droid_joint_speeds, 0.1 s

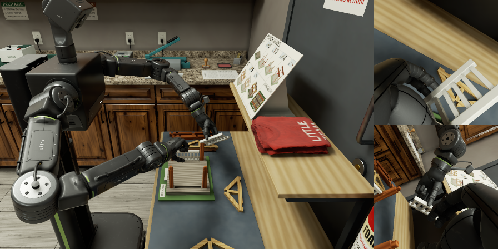R joints 28 72 -44 124 93 -19 -52, 471 -167 256, 54 30 -79, 20 86 47, 28, tips 13 19 105, 20 60 105, 5 59 105, -8 34 56, -18 33 50. L joints 78 31 -93 93 58 -48 137, 590 -7 220, 11 -83 -54, -66 -47 59, 55, tips 13 -4 106, 17 -73 105, 1 -72 105, -8 -34 55, -18 -33 50. Torso joints 749. Base. Camera 481 -918 812, 0 87 -50, 100 0 0

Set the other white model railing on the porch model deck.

[0.07, -0.34, -0.01, 0.09, -0.93, -0.13, 0.12, 0.66, 0.000, 0.000, 0.000, 0.000, 0.000, 0.000, 0.000, 0.000, 0.000, 0.000, 0.000, 0.000, 0.000, 0.000, 0.000, -0.44, 0.04, 0.22, 0.36, -0.70, 0.25, 0.74, 0.50, 0.000, 0.000, 0.000, 0.000, 0.000, 0.000, 0.000, 0.000, 0.000, 0.000, 0.000, 0.000, 0.000, 0.000, 0.000, 0.000, 0.000, 0.000, 0.00]
